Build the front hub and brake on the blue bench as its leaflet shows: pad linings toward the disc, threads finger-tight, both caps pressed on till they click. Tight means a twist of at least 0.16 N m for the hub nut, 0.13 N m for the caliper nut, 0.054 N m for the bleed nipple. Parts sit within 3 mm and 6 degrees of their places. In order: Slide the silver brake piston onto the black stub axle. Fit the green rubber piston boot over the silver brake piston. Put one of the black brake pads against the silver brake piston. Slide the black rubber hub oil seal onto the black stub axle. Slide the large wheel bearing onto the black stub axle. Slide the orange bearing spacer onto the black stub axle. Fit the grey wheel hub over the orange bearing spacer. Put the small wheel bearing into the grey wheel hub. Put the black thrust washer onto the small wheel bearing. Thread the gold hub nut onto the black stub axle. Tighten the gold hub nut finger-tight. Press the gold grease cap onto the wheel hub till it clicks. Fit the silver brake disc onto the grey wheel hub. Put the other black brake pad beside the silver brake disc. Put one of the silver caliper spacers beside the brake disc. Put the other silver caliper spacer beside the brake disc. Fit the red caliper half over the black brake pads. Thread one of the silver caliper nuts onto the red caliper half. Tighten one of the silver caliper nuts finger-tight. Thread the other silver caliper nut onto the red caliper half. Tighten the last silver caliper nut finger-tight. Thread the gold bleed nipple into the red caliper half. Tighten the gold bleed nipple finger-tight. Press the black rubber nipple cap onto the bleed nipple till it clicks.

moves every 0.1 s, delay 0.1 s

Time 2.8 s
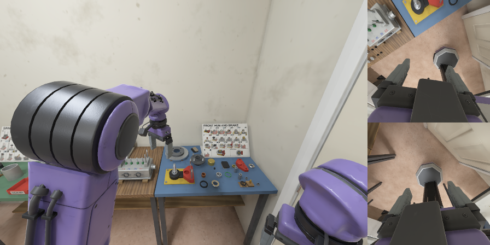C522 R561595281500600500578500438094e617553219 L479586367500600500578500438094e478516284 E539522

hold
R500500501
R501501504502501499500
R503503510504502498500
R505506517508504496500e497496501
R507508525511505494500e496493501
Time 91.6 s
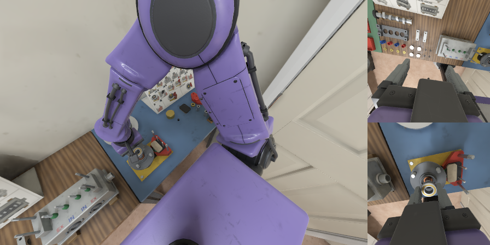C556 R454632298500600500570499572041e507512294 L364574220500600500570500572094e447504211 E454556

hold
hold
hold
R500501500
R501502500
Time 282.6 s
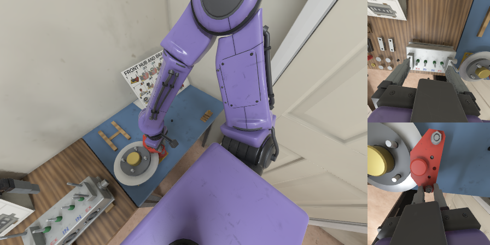C556 R478639308500600499520501598026e524514318 L384607251500600500570500572094e445506216 E454556

R500500500501434500500
R500500500500434500500
R500500500500434500500
R500500500500434500500e517524530
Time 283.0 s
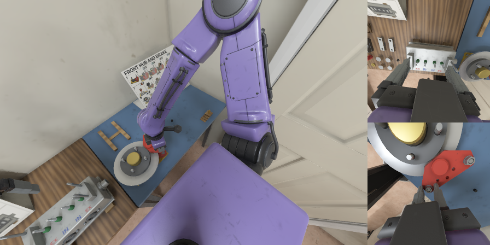C556 R478639308500600500447500585026e529521329 L384607251500600500570500572094e445506216 E454556

R500500500500433500500
R500500500500433501500
R500500500500433501500e513524523
R500500500500444501500
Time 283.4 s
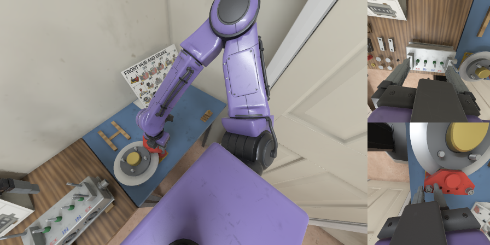C556 R478639308500600499403500524026e534528337 L384607251500600500570500572094e445506216 E454556

R500500500500463500500
hold
hold
R500499499500500500482
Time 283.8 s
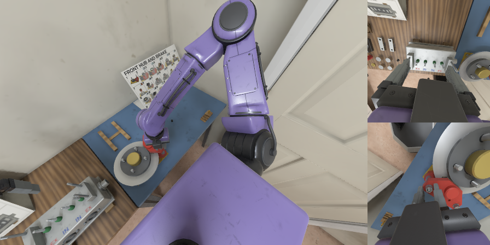C556 R478639308500600500402500482026e536532340 L384608251500600500570500572094e445506216 E454556

hold
hold
hold
R500500500500510500500
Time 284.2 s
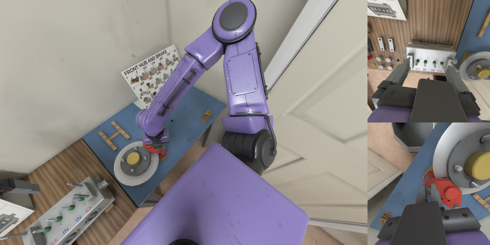C556 R478639308500600500402500483014e536532340 L384608251500600500570500572094e445506216 E454556

R500500500500531500500e496491492
R500500500500553500500
R500500500500566500500e488478479
R500500500500571499500
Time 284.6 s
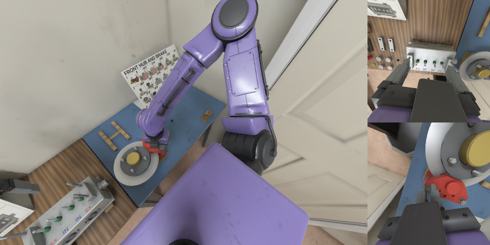C556 R478639308500600499404500529014e533527336 L384607251500600500570500572094e445506216 E454556

R500500500500571499500e484475473
R500500500500572499500
R500500500500571499500
R500500500500572499500e481478465
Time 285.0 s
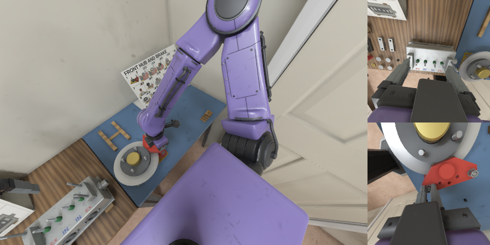C556 R478639308500600499456501590014e528519326 L384607251500600500570500572094e445506216 E454556

R499500500500571499500
R499500500501572499500
R499500501501571500500
R499500501501572500500e483487464
